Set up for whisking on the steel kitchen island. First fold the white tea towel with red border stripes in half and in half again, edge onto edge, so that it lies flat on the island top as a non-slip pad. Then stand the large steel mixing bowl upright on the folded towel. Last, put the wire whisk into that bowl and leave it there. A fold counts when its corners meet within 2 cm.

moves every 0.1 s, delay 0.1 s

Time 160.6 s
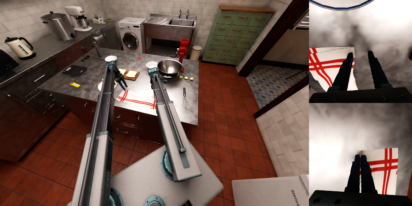C552 R512674398522595480474486405002e502614386 L430675432526596496526497596036e419614409

hold
R500498499499500500500 L500495499498501495503
R500498499498500501500 L499491497497502491500
R500498499498500501500 L494491487497505490500
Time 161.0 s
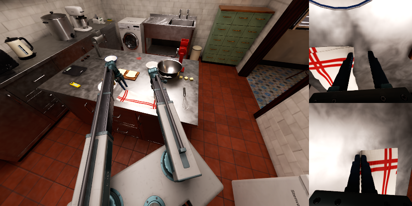C552 R512674398522595478474484405002e503614387 L430673431532594493527497596036e415614411

R500497499497500501500 L491491475497509492500
R500497499497500501500 L489493467498512495500
R500497499498500501500 L487496463499513498500
R500497499498500500500 L486498461500513500500
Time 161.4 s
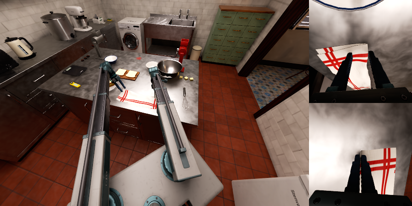C552 R512673398520595475474480406002e503614389 L425671419538591485542497591039e408614404

R500497499498500500500 L487498463500513500500
R500497499497500501500 L490498470500511500500
R500497499497500501500 L492498478500508500500
L496498488500504500500
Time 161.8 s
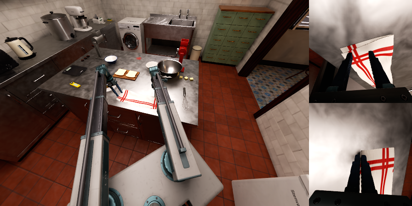C552 R512673398519594471474476406002e504614392 L421671406535591479556497583039e406614395

hold
hold
hold
R500499499 L500499499
R500502499 L500502499
